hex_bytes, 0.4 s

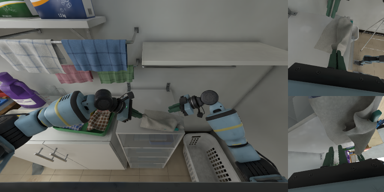R 161 454 369, -74 65 19, -25 -1 -97, 14. L -24 431 309, 69 72 13, 3 15 -99, 2. Base. Head 0 43. Camera 1397, 0 68 73, 100 0 0

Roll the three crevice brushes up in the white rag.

7ED8099B9897A27896E55800800800800800800F8F800800800800800
